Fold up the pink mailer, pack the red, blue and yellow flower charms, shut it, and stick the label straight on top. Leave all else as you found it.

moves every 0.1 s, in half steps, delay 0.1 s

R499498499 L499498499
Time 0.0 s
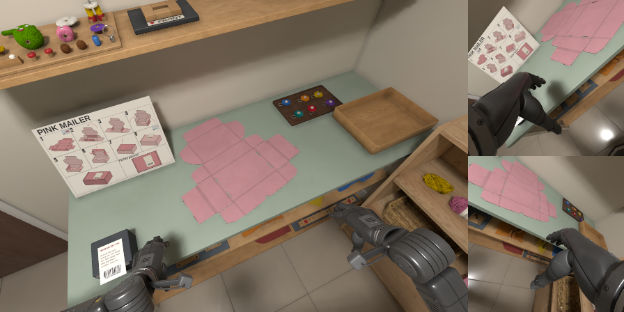C554 R570662294500600500478500598096t515488623i521606624m504606625r487607622l472604602e613656216 L445677278500600500523500403096t515512623i521394624m504394625r487393622l472396602e379648225

R498494496 L500494497
R500486494e500488497 L498486496e502498504
R498476493503500500500e501476493 L498476493503500500500e502494504
R498466493e503462489 L498468493e503486503
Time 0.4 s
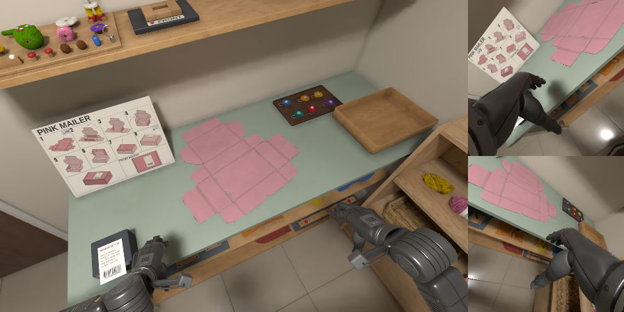C554 R570660294500600500478500598096t515488623i521606624m504606625r487607622l472604602e612655216 L445675278500600500523500403096t515512623i521394624m504394625r487393622l472396602e379648225

R498462493e501452487 L501464493e504478501
R501456496e500442486 L500458497e506470497
R500452497e500436486 L500452497e508464494
R498444496e497428486 L497444497e508460491
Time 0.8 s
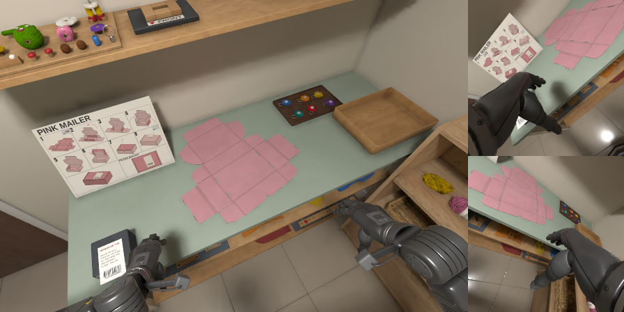C554 R570652293500600501478499598096t515488623i521606624m504606625r487607622l472604602e613645213 L445667277500600501523501403096t515512623i521394624m504394625r487393622l472396602e380643225

R498442496e495428485 L498442496e508458491
R497448497e497436486 L497450497e507462490
R499456499501500501500e500442489 L499456499e507464490
R499456499e501442487 L499458499e507462490
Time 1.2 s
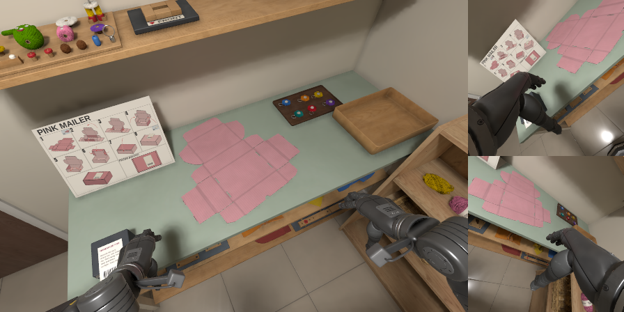C554 R570641293500600501478499598096t515488623i521606624m504606625r487607622l472604602e612628209 L445655277500600501523501403096t515512623i521394624m504394625r487393622l472396602e382633222

R500450497e498438487 L500452497503500500500e508458488
R498454496e498440490 L500454497e507460490
R497454497e497440492 L499454499e507460490
R497456500e497442492 L497458500e507460490
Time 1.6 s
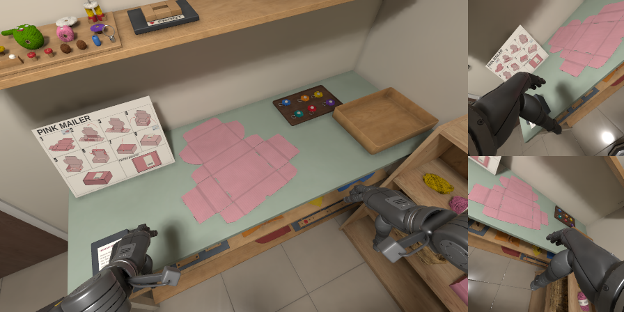C554 R570631293499600501478499598096t515488623i521606624m504606625r487607622l472604602e612616207 L445646277500600502523502403096t515512623i521394624m504394625r487393622l472396602e383625220

R499456499e497444492 L497458497e507462490
R499458499e498448493 L497460497e507464493
R499454499e498444493 L499454499500500500500e508462491
R499452499e496442493 L499452499e508458491
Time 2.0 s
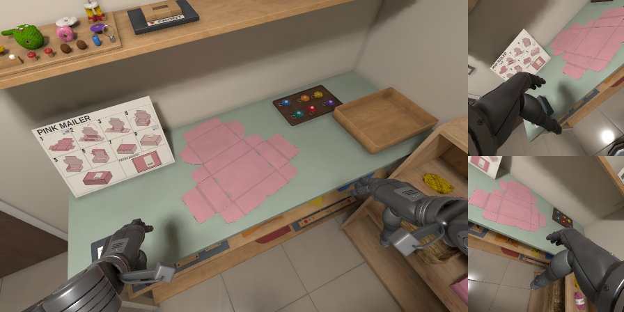C554 R570624293499600501478499598096t515488623i521606624m504606625r487607622l472604602e611607205 L445639277500600501523501403096t515512623i521394624m504394625r487393622l472396602e384619218

R497456497e497446494 L499456499e508460491
R497460497e498450496 L497462497e505464491
R499454499e497448494 L499458499e507464493
R499452499e496448496 L499454499e508462494
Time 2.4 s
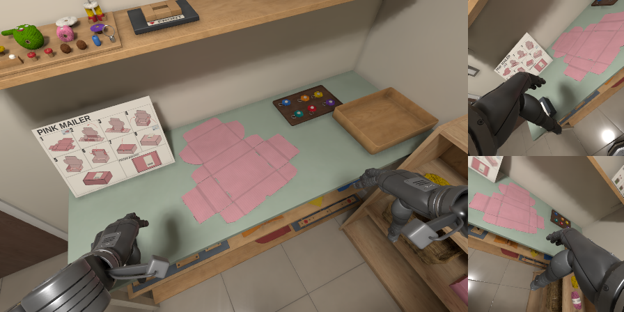C554 R570614293499600501478499598096t515488623i521606624m504606625r487607622l472604602e610593204 L445629277500600501523501403096t515512623i521394624m504394625r487393622l472396602e386609216

R499456499e497450497 L499456499e507464496
R497456500500500500500e497450497 L499456499e507464496
R497456500e497450497 L499458499500500500500e507464496
R497456497e497450497 L496458499e507464496
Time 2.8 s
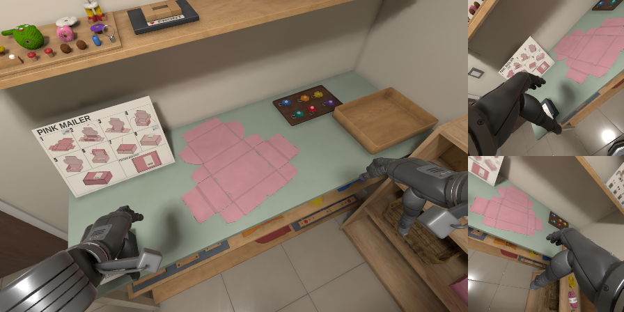C554 R570606293500600501478499598096t515488623i521606624m504606625r487607622l472604602e609583203 L445621277500600501523501403096t515512623i521394624m504394625r487393622l472396602e387602215

R497456497e497452497 L496456499e507462496
R499458499e499454499 L499458499e506464497
R499458499e499454501 L499460499e506466497
R499456499500500500500e497452500 L497458500499500499500e506466500
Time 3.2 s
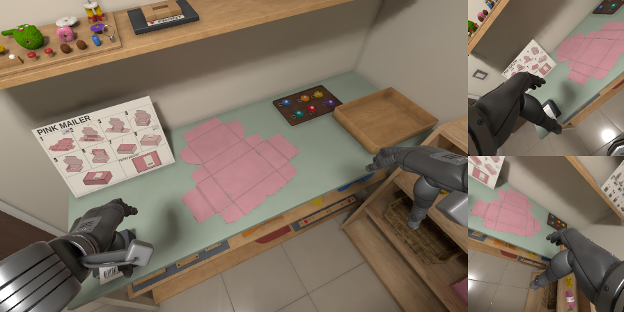C554 R570599293500600501478499598096t515488623i521606624m504606625r487607622l472604602e609576203 L445613278500600501523501403096t515512623i521394624m504394625r487393622l472396602e388596214

R497454500e496452502 L497456500e506464500
R497456500e499454501 L499456499e506466500
R499456499e499454501 L499456499e504466501
R499456499e499456501 L499458499e506468503
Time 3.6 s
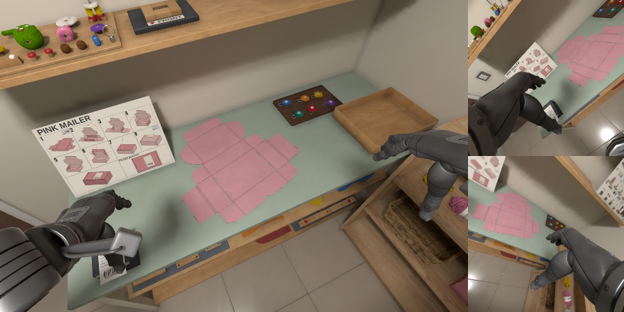C554 R570590294500600501478499598096t515488623i521606624m504606625r487607622l472604602e608566203 L445605278500600500523500403096t515512623i521394624m504394625r487393622l472396602e389589214

R499458499499500499500e499458501 L497458497e506470503
R497460497e500460503 L497462497e504474504
R497466497e503462500 L496468499e503476506
R497472497e506470500 L499474499e503482506
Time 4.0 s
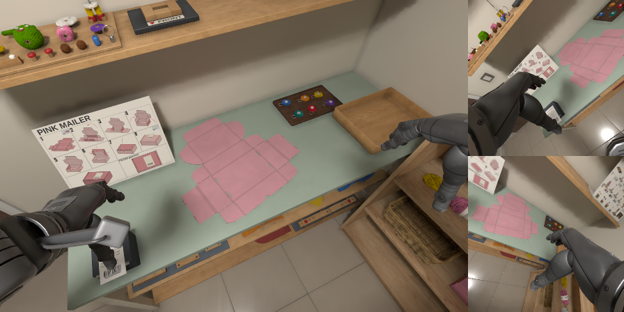C554 R570582294500600500478500598096t515488623i521606624m504606625r487607622l472604602e608557203 L445597278500600500523500403096t515512623i521394624m504394625r487393622l472396602e390583215

R499482499e504482501 L499482499e504492507
R499490499 L500490497e506506508
hold
hold
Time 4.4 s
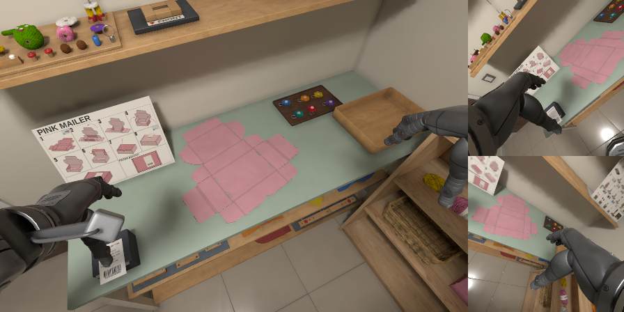C554 R570580294500600500478500598096t515488623i521606624m504606625r487607622l472604602e609553203 L445595278500600500523500403096t515512623i521394624m504394625r487393622l472396602e390582216

hold
hold
L497496497 B501497501
B505491505
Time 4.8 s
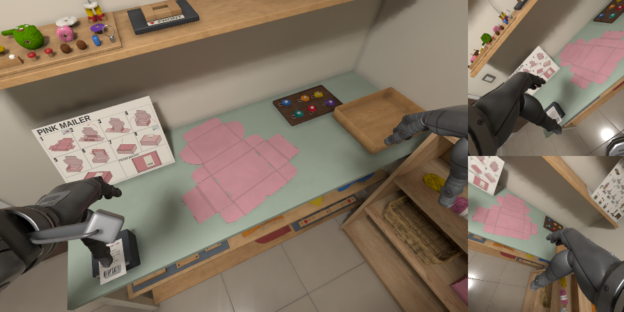C554 R570579294500600500478500598096t515488623i521606624m504606625r487607622l472604602e609553203 L445594278500600500523500403096t515512623i521394624m504394625r487393622l472396602e391582216

B510483510
B514475514
B518467518
B522461522
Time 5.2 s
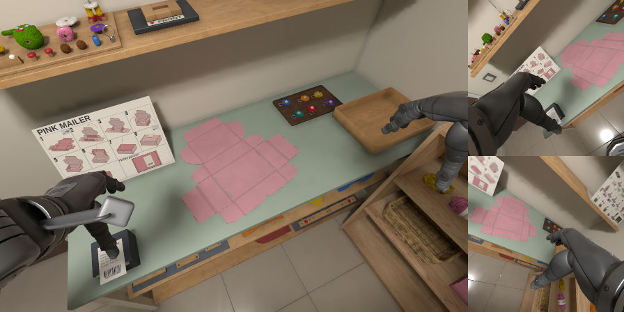C554 R572579302500600500475500597096t515488623i521606624m504606625r487607622l472604602e613553211 L447594282501600501526500403096t515512623i521394624m504394625r487393622l472396602e395582218

B526456525
B529450527
B530447529
B532445531
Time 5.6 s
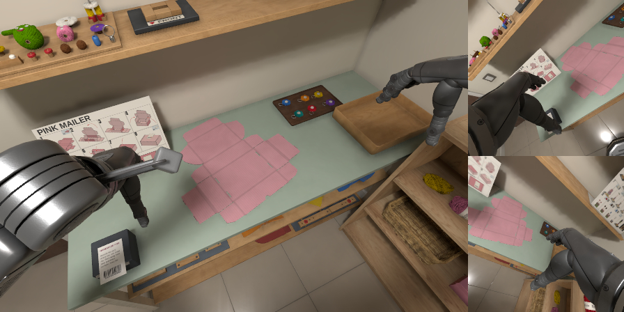C554 R578579325500600500467500595096t515488623i521606624m504606625r487607622l472604602e625553235 L456594295500600500533500406096t515512623i521394624m504394625r487393622l472396602e407582226

B533443532
B533443532
R497496497 B533443532
B531446531
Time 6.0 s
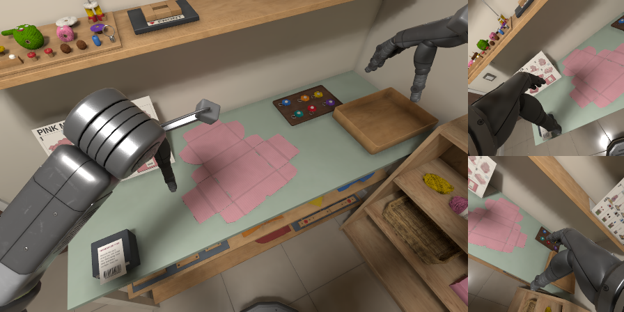C554 R583580356500600500457500590096t515488623i521606624m504606625r487607622l472604602e640553275 L465594313500600500543500410096t515512623i521394624m504394625r487393622l472396602e425582240

B529449529
B527453526
L495498490500500500500 B524458523
B520465520
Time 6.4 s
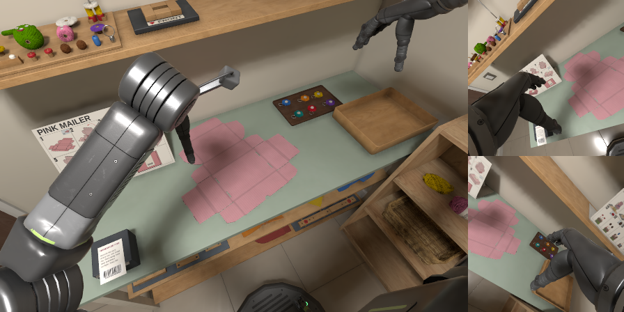C554 R584579377500600500451500587096t515488623i521606624m504606625r487607622l472604602e646553298 L469594326500600500550500413096t515512623i521394624m504394625r487393622l472396602e433582248

B516471516
B512478512
B507487507
L498496493
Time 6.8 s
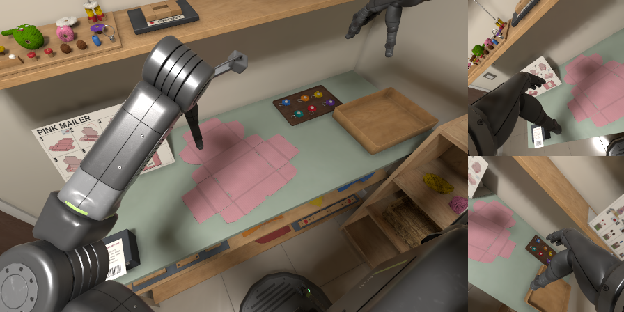C554 R584580390500600500447500585096t515488623i521606624m504606625r487607622l472604602e650552315 L471595333500600500554500416096t515512623i521394624m504394625r487393622l472396602e440582255

hold
hold
hold
hold
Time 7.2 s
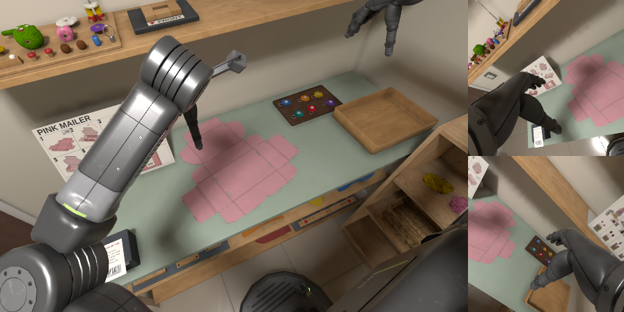C554 R583579389500600500447500585096t515488623i521606624m504606625r487607622l472604602e651553317 L471594332500600500554500416096t515512623i521394624m504394625r487393622l472396602e440582256

hold
hold
hold
hold
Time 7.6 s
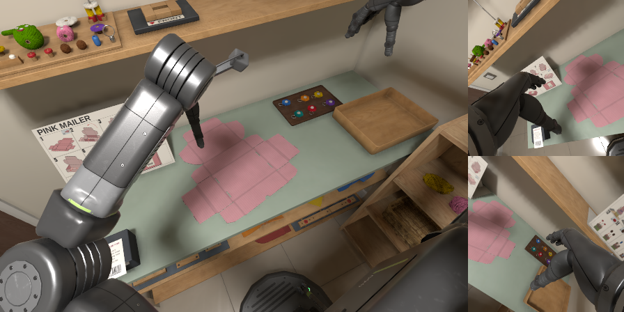C554 R584580390500600500447500585096t515488623i521606624m504606625r487607622l472604602e651553317 L472594334500600500554500416096t515512623i521394624m504394625r487393622l472396602e441582257

R497498494 L497500494
R500508497e502514504 L500508497e506536520
R501524499e502532507 L501524499e514576535
R500534500e500544506 L501536501e518598542
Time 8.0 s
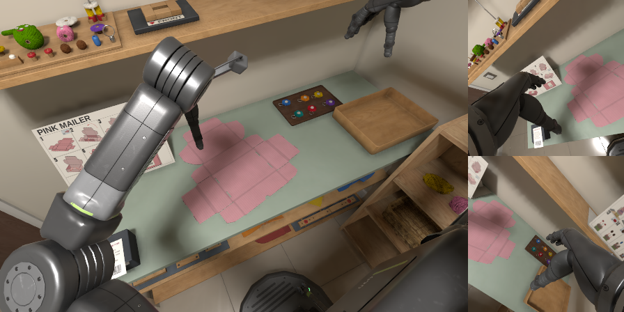C554 R584581390500600500447500585096t515488623i521606624m504606625r487607622l472604602e651554317 L471596333500600500554500416096t515512623i521394624m504394625r487393622l472396602e441584258

R499530499e499540504 L499532499e519588538
R498514496e500524503 L498514496e518558528
R498500493
hold
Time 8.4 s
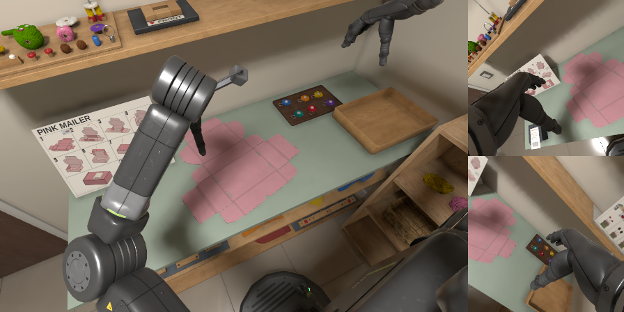C554 R584586390500600500447500585096t515488623i521606624m504606625r487607622l472604602e651561318 L471601334500600500554500416096t515512623i521394624m504394625r487393622l472396602e445602265

hold
hold
hold
hold
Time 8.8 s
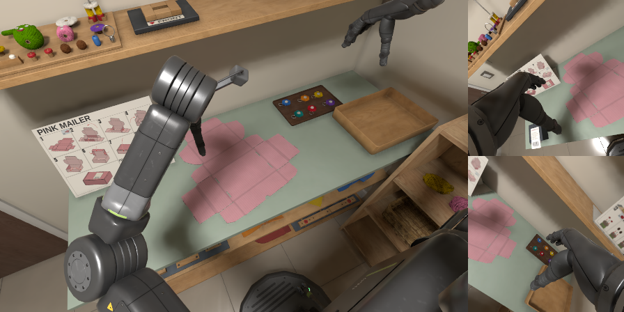C554 R584586390500600500447500585096t515488623i521606624m504606625r487607622l472604602e651561318 L471601333500600500554500416096t515512623i521394624m504394625r487393622l472396602e445602265

R506498500
R517498502500502503500
R531500508502506504500
R546506513503508506500
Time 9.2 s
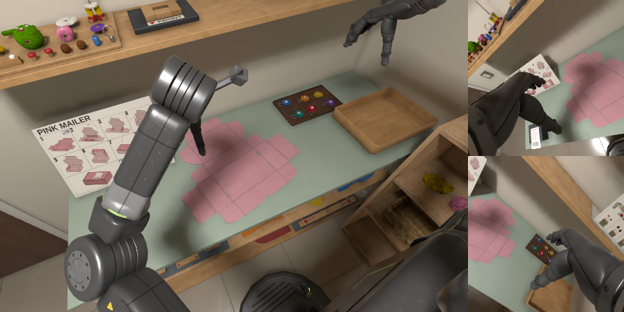C554 R586586391499600500448499585096t515488623i521606624m504606625r487607622l472604602e652562318 L471601333500600500554500416096t515512623i521394624m504394625r487393622l472396602e445601265

R558512517502508507500
R568520521502510510500
R576528525502512510500
R580540526502512510500
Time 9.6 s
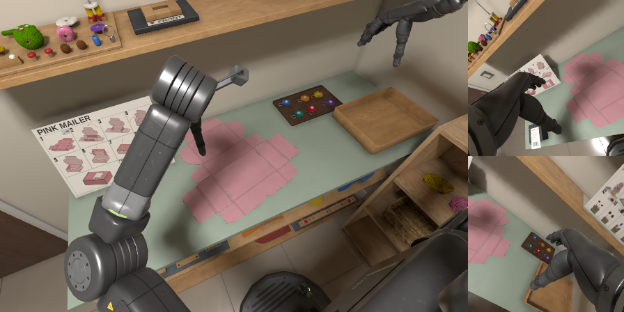C554 R598590395493600502454495589096t515488623i521606624m504606625r487607622l472604602e658570317 L471601333500600500554500416096t515512623i521394624m504394625r487393622l472396602e445601265

R580554526499512510500
R574568526497512511500
R566584526496510513500
R550596525493508513500
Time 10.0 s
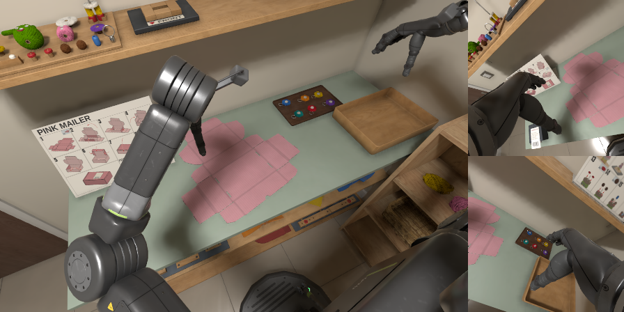C554 R616604402483599501463492592096t515488623i521606624m504606625r487607622l472604602e667593317 L472601333500600500554500416096t515512623i521394624m504394625r487393622l472396602e445602265

R532606525493506513500
R511614524492504512500e485618519
R485616522492500512500e470620523
R455614521492496512500e454614528
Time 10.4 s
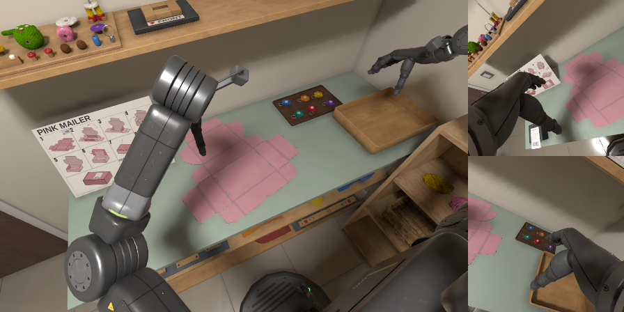C554 R620624407475597497466494594096t515488623i521606624m504606625r487607622l472604602e666610320 L472601333500600500554500416096t515512623i521394624m504394625r487393622l472396602e445602265

R433614519492492509500e440608531
R410614517492490506500e426600535
R391614516492490500500e415590535
R373618515493488493500e406578535
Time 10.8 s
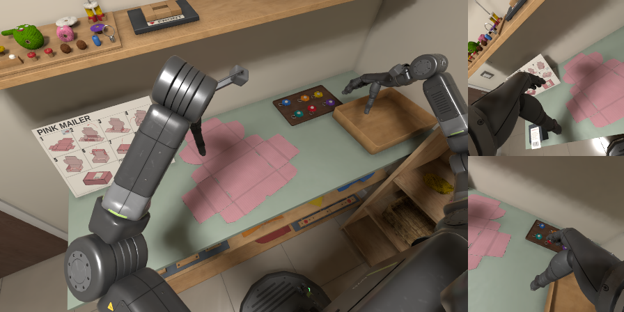C554 R602651411470595488460499592096t515488623i521606624m504606625r487607622l472604602e650637328 L471601333500600500554500416096t515512623i521394624m504394625r487393622l472396602e445601265

R357616511495488485500e401562535
R352606506501488479500e400550530
R353588498506486479500
R363566491511484480500
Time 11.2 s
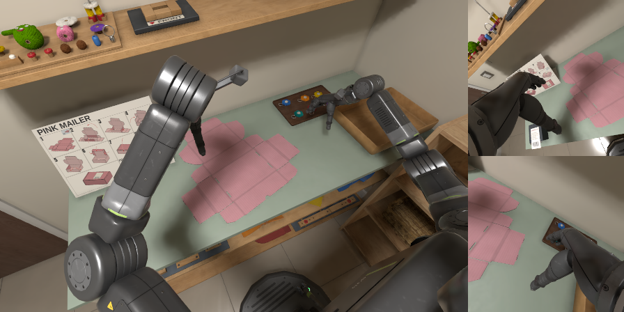C554 R577671413482597484453505588096t515488623i521606624m504606625r487607622l472604602e635646333 L471601334500600500554500416096t515512623i521394624m504394625r487393622l472396602e445601265

R374546488512484481500
R385530485514484483500
R401518486514486485500
R420510488514488488500
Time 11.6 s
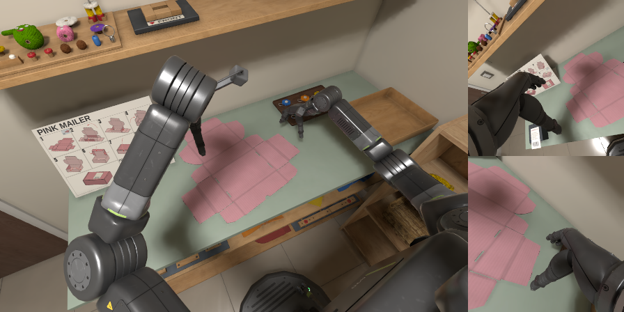C554 R550681412497600492443505582096t515488623i521606624m504606625r487607622l472604602e614651338 L471601333500600500554500416096t515512623i521394624m504394625r487393622l472396602e445601265

R442504489511490491500
R463500493507494496500
R483498495
hold
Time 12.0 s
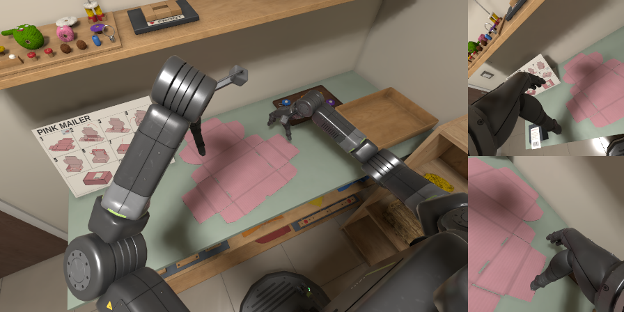C554 R541682411502600497439504579096t515488623i521606624m504606625r487607622l472604602e609651338 L471601333500600500554500416096t515512623i521394624m504394625r487393622l472396602e445601265

hold
R500498497
hold
R498496496
L498498496
R500496494
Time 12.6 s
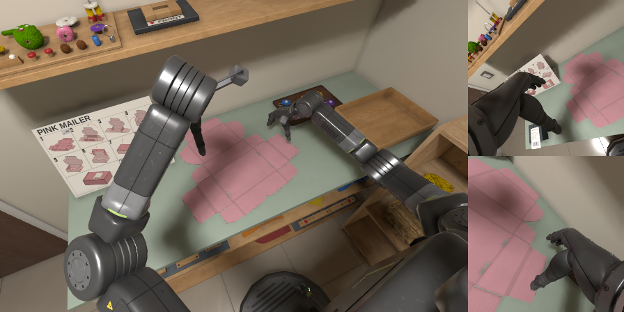C554 R541682411502600497439503579096t515488623i521606624m504606625r487607622l472604602e608651338 L471601333500600500554500416096t515512623i521394624m504394625r487393622l472396602e445601265

hold
hold
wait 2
L496506502
L492522512500504497500
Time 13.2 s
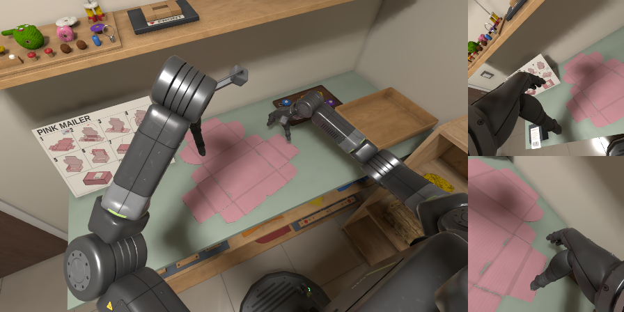C554 R541682410502600497439503579096t515488623i521606624m504606625r487607622l472604602e608651338 L471601333500600500554500416096t515512623i521394624m504394625r487393622l472396602e445601265

L485548524500508494500e499544499
L478574535500510494500e500568497
L471600542500512494500e503582494
L466620545500512494500e504592487
